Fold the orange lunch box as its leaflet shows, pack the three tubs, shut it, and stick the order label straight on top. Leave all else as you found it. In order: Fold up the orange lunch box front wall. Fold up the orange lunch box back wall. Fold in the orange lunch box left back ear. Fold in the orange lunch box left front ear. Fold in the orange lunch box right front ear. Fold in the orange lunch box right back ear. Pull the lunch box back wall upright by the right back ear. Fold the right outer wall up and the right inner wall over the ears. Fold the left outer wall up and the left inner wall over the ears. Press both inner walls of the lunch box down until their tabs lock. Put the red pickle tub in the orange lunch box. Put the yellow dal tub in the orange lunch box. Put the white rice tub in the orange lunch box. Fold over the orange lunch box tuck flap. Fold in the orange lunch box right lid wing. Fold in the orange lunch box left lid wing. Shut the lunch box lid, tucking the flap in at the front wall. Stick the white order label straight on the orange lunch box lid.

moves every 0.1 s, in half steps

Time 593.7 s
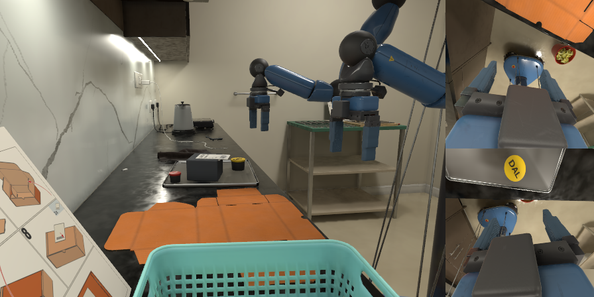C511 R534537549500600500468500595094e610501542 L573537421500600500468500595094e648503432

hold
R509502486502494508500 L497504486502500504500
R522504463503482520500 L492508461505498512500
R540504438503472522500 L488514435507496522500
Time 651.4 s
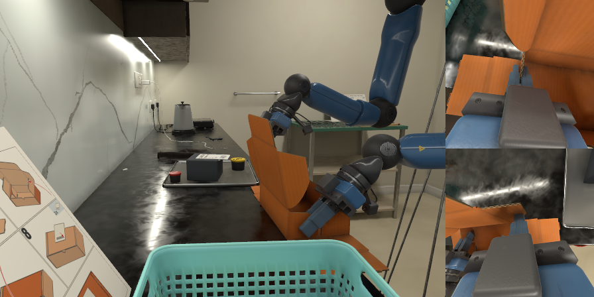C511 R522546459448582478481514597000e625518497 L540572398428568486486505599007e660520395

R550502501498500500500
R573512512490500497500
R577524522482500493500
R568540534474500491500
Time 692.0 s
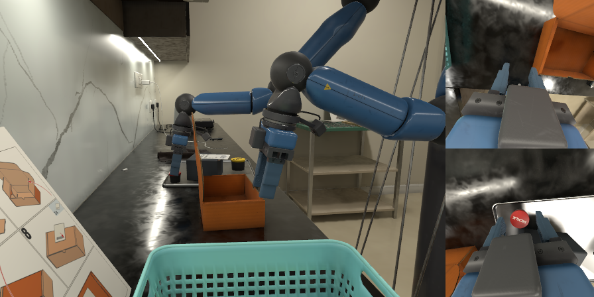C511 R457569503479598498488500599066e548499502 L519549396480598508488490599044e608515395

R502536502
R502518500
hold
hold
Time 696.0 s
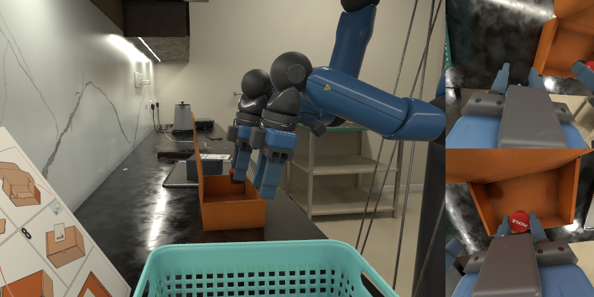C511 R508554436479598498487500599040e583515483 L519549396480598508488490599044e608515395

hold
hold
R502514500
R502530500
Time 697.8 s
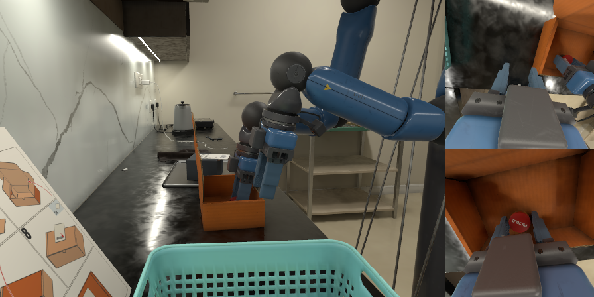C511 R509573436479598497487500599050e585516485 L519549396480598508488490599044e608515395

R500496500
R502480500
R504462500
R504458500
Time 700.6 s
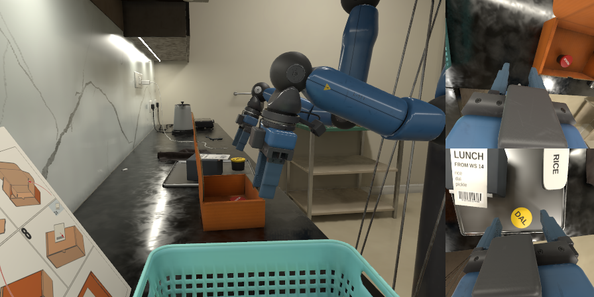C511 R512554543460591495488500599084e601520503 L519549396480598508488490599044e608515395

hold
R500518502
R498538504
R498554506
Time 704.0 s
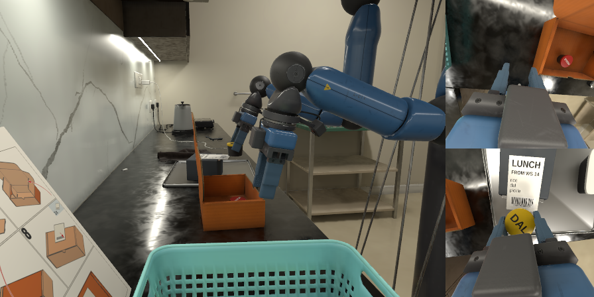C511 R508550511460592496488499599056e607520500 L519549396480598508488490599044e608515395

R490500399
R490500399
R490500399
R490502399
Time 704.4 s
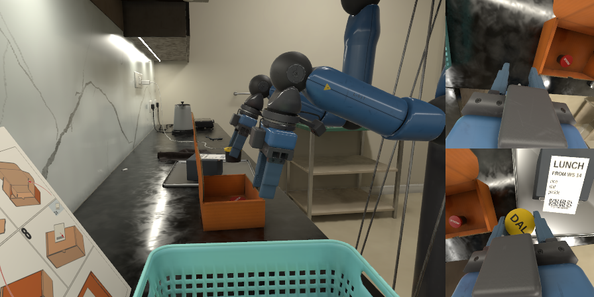C511 R506550489460591496488499599056e605520500 L519549396480598508488490599044e608515395

R490500397
R488500399
R490500399
R490500399
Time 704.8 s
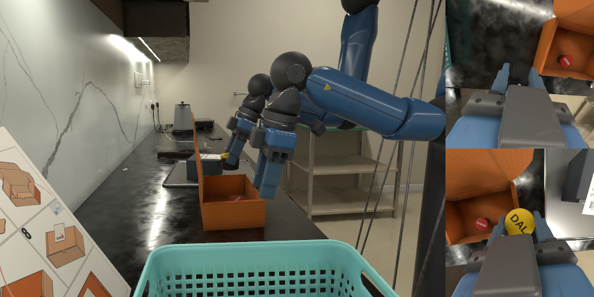C511 R503551469460591496488499599056e598520497 L519549396480598508488490599044e608515395

R490500399
R490500399
R490500399
R490500399
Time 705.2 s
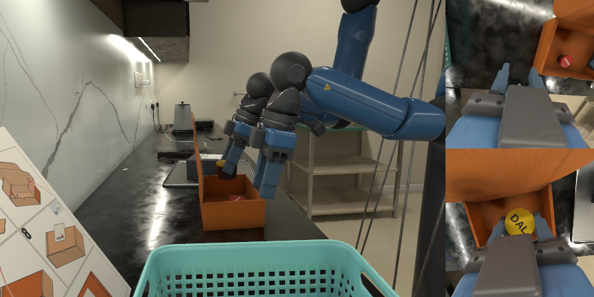C511 R500551444460591496488499599056e589518489 L519549396480598508488490599044e608515395

R491498403
R492498421
R495498446
R497498474
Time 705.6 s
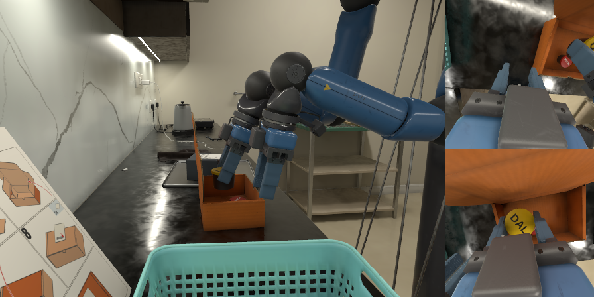C511 R498551427460591496488499599056e582514479 L519549396480598508488490599044e608515395

R500498492
hold
hold
R500514502
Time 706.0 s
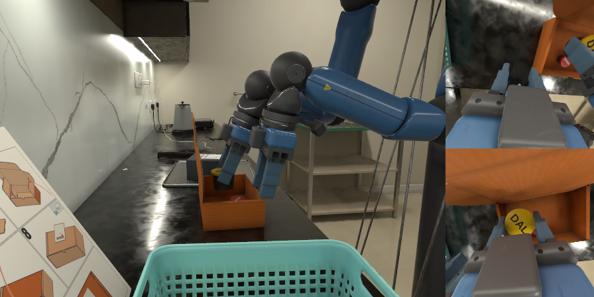C511 R498551425460591495488500599056e581514479 L519549396480598508488490599044e608515395

R500532500
R500544500
R500550500
R500554500
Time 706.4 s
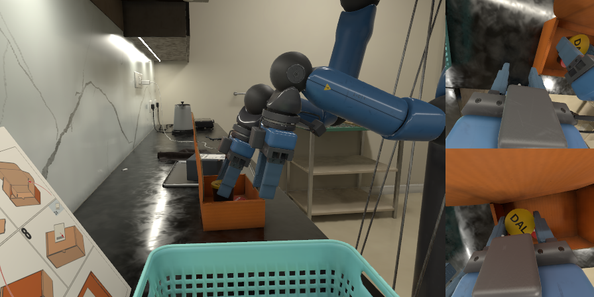C511 R498559425460591496488499599056e582514479 L519549396480598508488490599044e608515395

R502554500
R502544500
R502530502
R502514502
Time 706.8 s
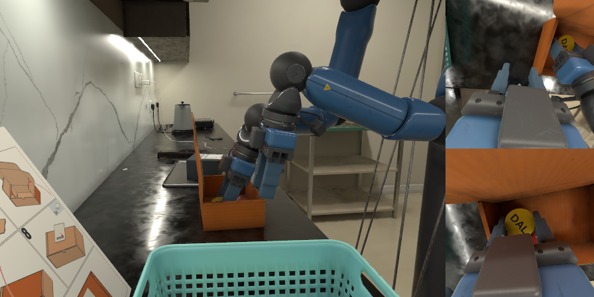C511 R498570425460591496488500599056e582514480 L519549396480598508488490599044e608515395

hold
hold
R500502500500500500511
hold
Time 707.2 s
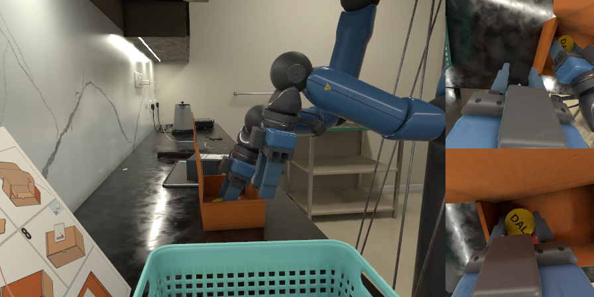C511 R498571425459591495488500599057e583515480 L519549396480598508488490599044e608515395

hold
hold
R502488500
R504470500
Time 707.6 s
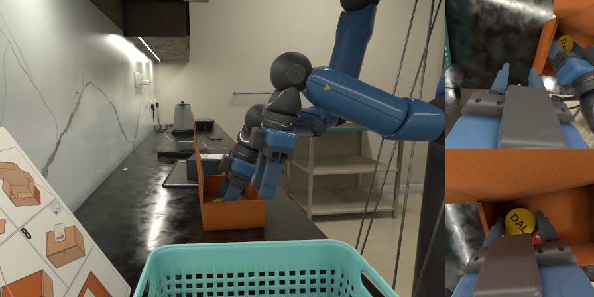C511 R498569425460591495488500599067e583515480 L519549396480598508488490599044e608515395

R506458500
R506458500
R504448508
R499424522500502500500
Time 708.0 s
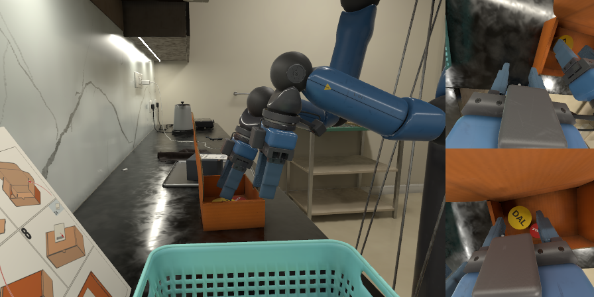C511 R499560426459591495488500599067e583515481 L519549396480598508488490599044e608515395

R493422548
R488440577500502498500
R487460597502504498500
R486470605502504500500
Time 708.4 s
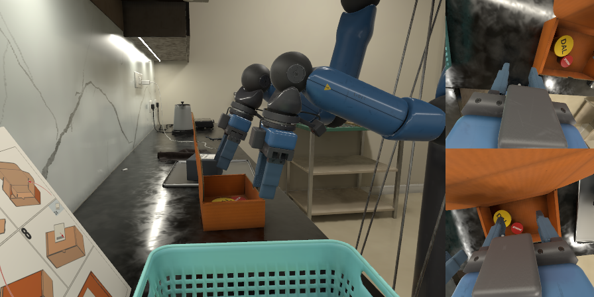C511 R497546441460592496490500599067e584516486 L519549396480598508488489599044e608515395

R484476607
R484484607500502500500
R486492607500504500500
R486496607
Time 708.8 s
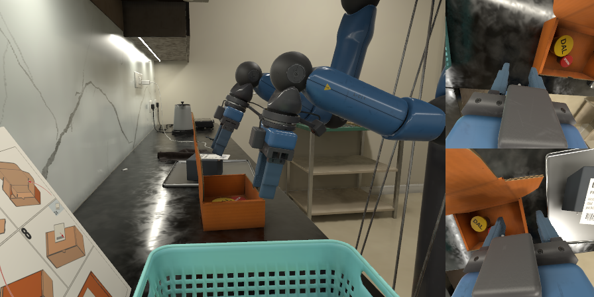C511 R494542468460591496492500600067e588518493 L519549396480598508488489599044e608515395

R484500609502502500500
R484500609502502500500
R486500607502504500500
R486500607
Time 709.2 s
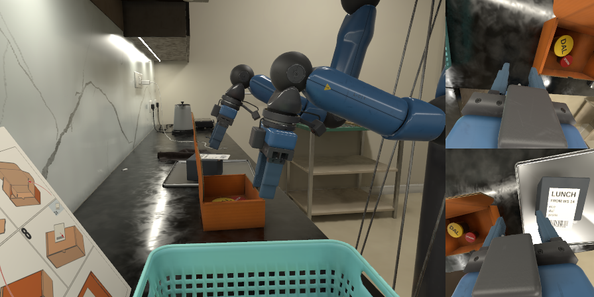C511 R491543492460592498493500600067e588518498 L519549396480598508488489599044e608515395

R484500609500502500515
R484500607500504500500
R486498607
R486498607
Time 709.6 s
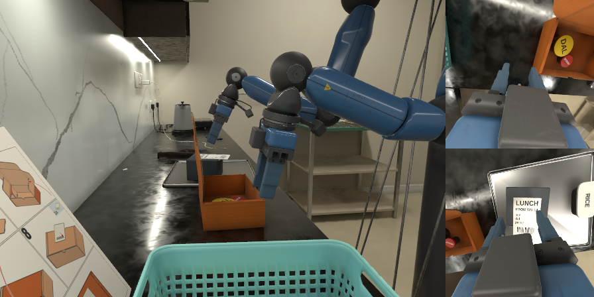C511 R487543516460592498495500600074e585518503 L519549396480598508488489599044e608515395

R484502607502504500500
R484506607
R486514607
R486526603500502500500
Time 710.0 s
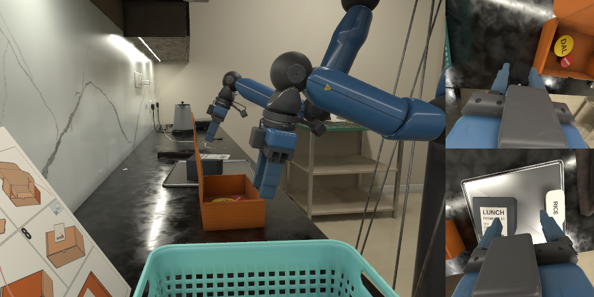C511 R484545540460592499496500600082e579515511 L519549396480598508488489599044e608515395

R486534601500504500500
R486540599
R489536588502502500500
R492528566502502500500
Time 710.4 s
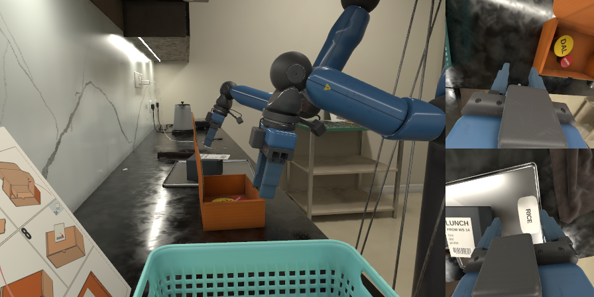C511 R482553559460592499498500600082e573512519 L519549396480598508488490599044e608515395

R494518540
R497506516
R500500502
hold
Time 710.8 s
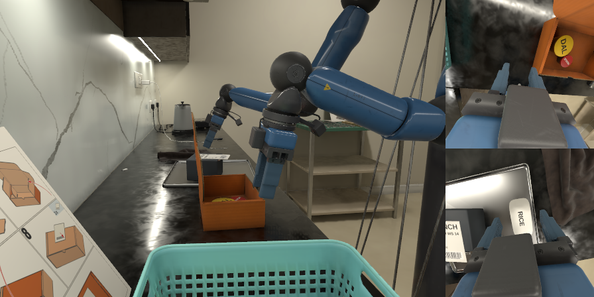C511 R481555564460592500499500600082e572510522 L519549396480598508488490599044e608515395

hold
hold
R500516500500502500500
R502534502
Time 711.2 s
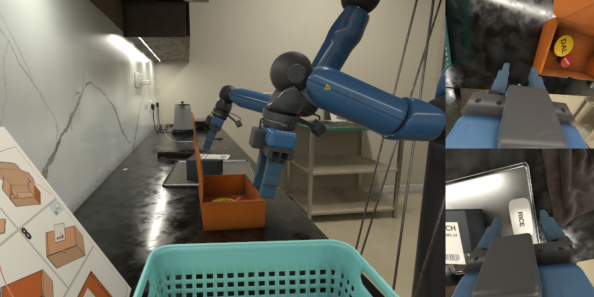C511 R481556564460592500499500600082e572511522 L519549396480598508488490599044e608515395

R504550502500502502500
R504558502500504502500
R504550500
R502536500500502500500
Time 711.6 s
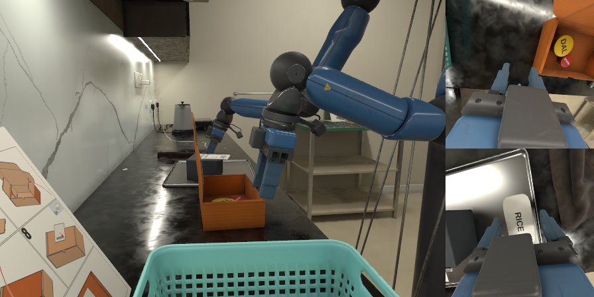C511 R482569564459591501501500600082e573511521 L519549396480598508488490599044e608515395

R502518500
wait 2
R500500500500500500460
R500500500500500500460
R500498500500500500460
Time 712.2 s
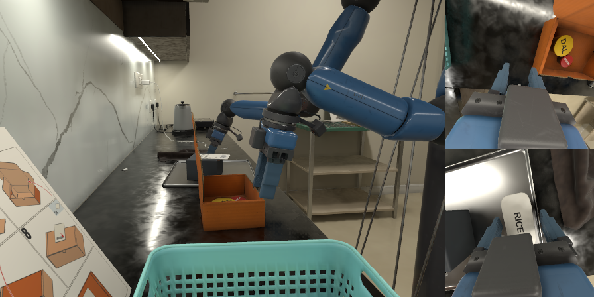C511 R482570564459591501502500600082e573511521 L519549396480598508488490599044e608515395

hold
hold
R500500500500500500460
R500500500500500500460
